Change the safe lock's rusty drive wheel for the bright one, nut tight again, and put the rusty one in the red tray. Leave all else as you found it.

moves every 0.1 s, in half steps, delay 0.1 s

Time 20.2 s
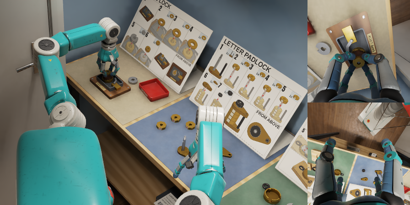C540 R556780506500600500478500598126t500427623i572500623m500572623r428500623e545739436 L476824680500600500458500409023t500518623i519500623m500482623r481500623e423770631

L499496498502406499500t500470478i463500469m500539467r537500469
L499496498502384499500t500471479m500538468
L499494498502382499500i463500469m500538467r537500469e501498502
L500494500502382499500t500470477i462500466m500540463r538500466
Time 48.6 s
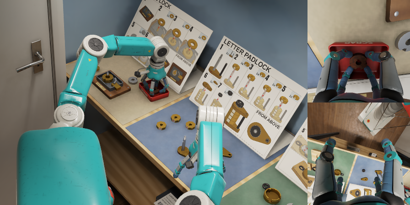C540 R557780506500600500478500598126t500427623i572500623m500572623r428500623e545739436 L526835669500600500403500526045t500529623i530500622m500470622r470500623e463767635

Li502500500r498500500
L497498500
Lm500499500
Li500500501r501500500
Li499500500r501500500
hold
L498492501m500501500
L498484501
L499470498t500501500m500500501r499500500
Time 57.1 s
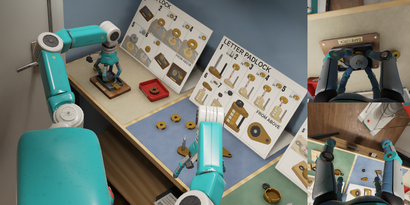C540 R556780506500600500478500598126t500427623i572500623m500572623r428500623e545740436 L477828680500600500403500523047t500531622i531500622m500470622r469500623e425764630

L499488498m500497501
L497480500r499500500
L497470500t500501500i501500500
L497464503t500498501i498500501m500503501r502500501
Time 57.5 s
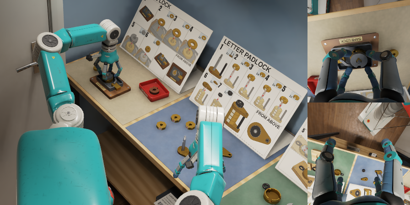C540 R556780506500600500478500598126t500427623i572500623m500572623r428500623e545740436 L476824680500600500403500523050t500531622i531500622m500468623r469500623e424764630

L487460522500494500500t500497500i495500499m500506499r505500499
L470462544500484500500t500498500i498500500m500503500r502500500
L454476569499474498500t500495499i493500498m500508498r507500498
L444496585499468498500t500490497i486500496m500515495r514500496
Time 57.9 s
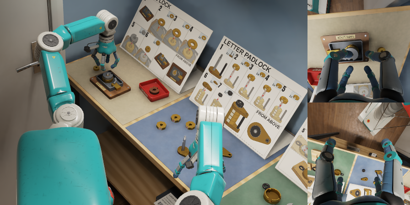C540 R556780506500600500478500598126t500427623i572500623m500572623r428500623e545739436 L471817689500600500401500512043t500529623i528500622m500472623r472500622e427763631

L450520577500468500500t500497500i497500500m500504499r504500500
L463538558501472502500t500503501i505500502m500495502r495500502
L477538535501482502500t500506502
L489530515501490502500
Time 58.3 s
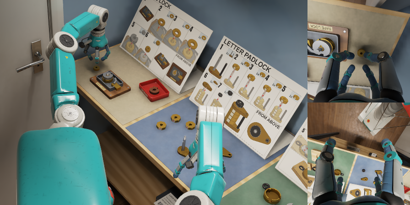C540 R557780506500600500478500598126t500427623i572500623m500572623r428500623e545740436 L463824702500600499400500492039t500527623i526500623m500474623r474500623e438766634

L495518504502494499500
L497508500
L499500498500500500500
hold
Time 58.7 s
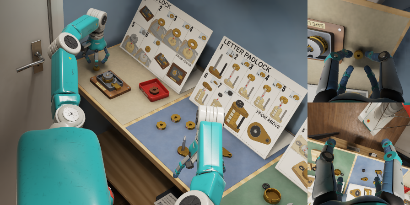C540 R556780506500600500478500598126t500427623i572500623m500572623r428500623e545740436 L462827703500600500401500489043t500528623i528500623m500472623r472500623e439766634

L500498500
L500498500
L500500500
L500514500
L500528500
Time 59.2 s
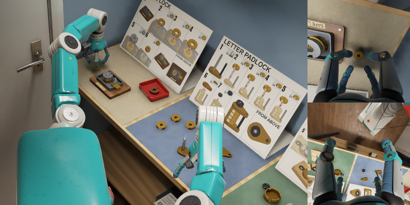C540 R557780506500600500478500598126t500427623i572500623m500572623r428500623e545739436 L462828703500600500401500489043t500528623i528500623m500472623r472500623e439766635

L499532498
L499528498
L499518498
L500510500t500496500i496500500m500505500r504500500
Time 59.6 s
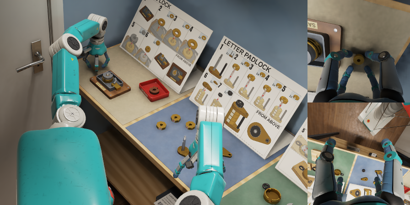C540 R557780506500600500478500598126t500427623i572500623m500572623r428500623e545740436 L462835702500600500401500489043t500528623i528500623m500472623r472500623e440767635

L500506500t500488500i488500500m500512500r512500500
Lt500495498i492500497m500509497r508500497
Lt500498500i498500500m500503500r503500500
Lt500497500i497500500m500503500r503500500
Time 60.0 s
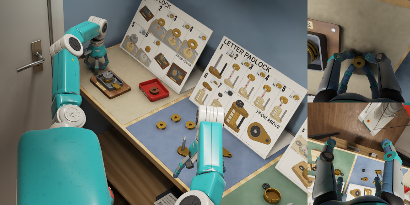C540 R557780506500600500478500598126t500427623i572500623m500572623r428500623e545740436 L462836703500600500401500489027t500521622i520500622m500481622r480500622e440768635

Lt500490497i488500496m500512495r512500496
Lt500482491i476500487m500524486r524500487
Lt500499500i499500500m500502500r501500500
Lt500492496i489500495m500513494r512500494
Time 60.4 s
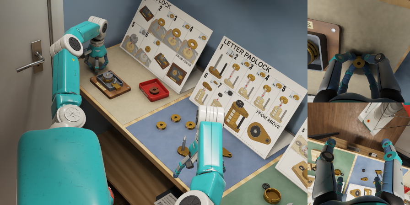C540 R557780506500600500478500598126t500427623i572500623m500572623r428500623e545740436 L462836703500600500401500489021t500518622i517500622m500483622r482500622e440768635

Lt500484492i478500488m500524487r523500487
L497486500t500479487i471500481m500530480r529500481
L497472500i472500482
L499454498t500480488
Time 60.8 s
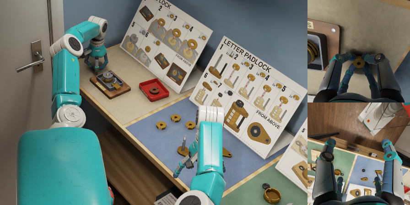C540 R557780506500600500478500598126t500427623i572500623m500572623r428500623e545740436 L462834703500600500401500489021t500518622i517500622m500483622r483500622e440767635

L499438496500498500500
L510426484500494500500
L520424465500492500500
L534444444500492500500
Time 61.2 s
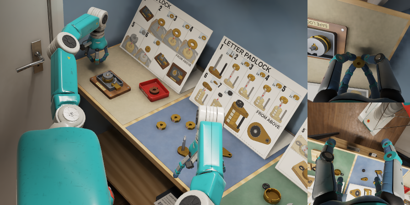C540 R557780506500600500478500598126t500427623i572500623m500572623r428500623e545740436 L464821700500600500401500487021t500517622i517500622m500483622r483500622e434764633

L544470428500490500500e447500485
L545490427500492500500
L540502436500494500500
L526512454500496500500
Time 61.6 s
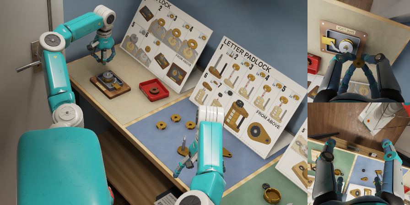C540 R556780506500600500478500598126t500427623i572500623m500572623r428500623e545739436 L473816685500600500402500481021t500517622i517500622m500483622r483500622e425764630

L517518470
L507516486
L502512496
hold
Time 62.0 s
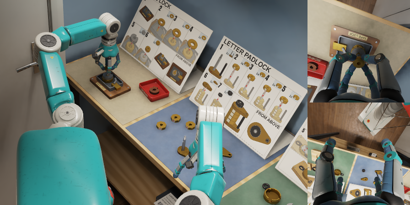C540 R556780506500600500478500598126t500427623i572500623m500572623r428500623e545739436 L476820680500600500402500480021t500517622i517500622m500483622r483500622e424764630

L500500500
hold
hold
hold
L499502498
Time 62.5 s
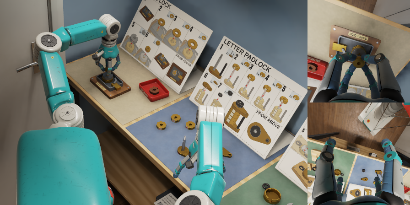C540 R557780506500600500478500598126t500427623i572500623m500572623r428500623e545739436 L477820680500600500402500480021t500517622i517500622m500483622r483500622e424764630

L499508498
L497508500
L498508501
L500506500
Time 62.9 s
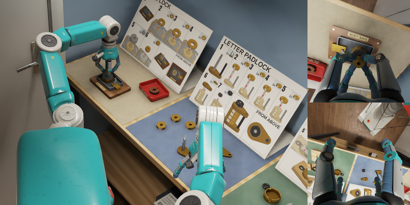C540 R557780506500600500478500598126t500427623i572500623m500572623r428500623e545739436 L476823680500600499402500480021t500517622i517500622m500483622r483500622e424764630

L500506500
L498504501
hold
hold
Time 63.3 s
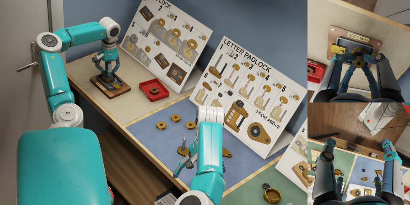C540 R556780506500600500478500598126t500427623i572500623m500572623r428500623e545739436 L476824680500600499402500480021t500517622i517500622m500483622r483500622e424764630

L500500500500548500500t500477485i468500476m500533475r532500477
L500500500500598500500t500468475i459500460m500542459r541500461e497506500
L500500500500620500500t500467473i458500457m500543456r542500458
L500500500500622500500t500467472i458500457m500543455r543500457
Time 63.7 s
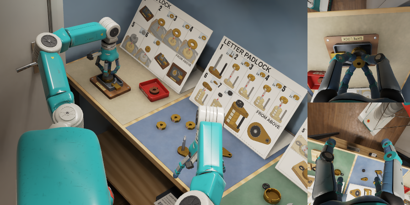C540 R556780506500600500478500598126t500427623i572500623m500572623r428500623e545740436 L476824680500600500407500537020t500517622i517500621m500484622r483500621e424765630

L500498500498620501500
L500498500498620501500e498506501
L500498500500620500500
L499498498500620500500
